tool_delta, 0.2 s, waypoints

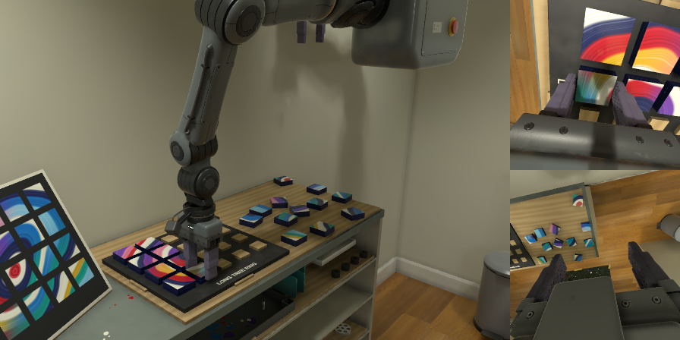R 187 68 1643, 0 100 0, 66 0 75, 94. L -115 534 945, 0 100 0, -75 0 67, 54. Base. Camera 577, 0 31 95, 100 -1 0

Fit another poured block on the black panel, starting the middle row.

R500500500 L500500487 B500500500
